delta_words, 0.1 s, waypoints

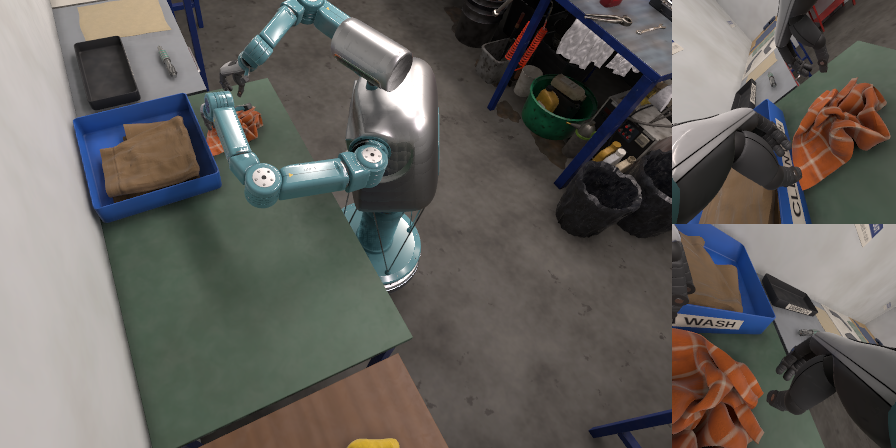R -268 1048 1189, 0 100 0, -89 0 45, 27, tips 15 26 124, 21 68 126, 4 68 125. L -303 1054 1010, 0 100 0, 61 0 -79, 28, tips 15 -25 125, 21 -68 125, 4 -68 125. Base. Camera 1977, 7 84 53, 100 -8 0

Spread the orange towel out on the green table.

R right 2 down 31 near 8 cw 6 open 1t500500500i500500500m500500499 L left 2 down 34 near 7 cw 7 open 1t500499500i500500500m500500500 B500500500
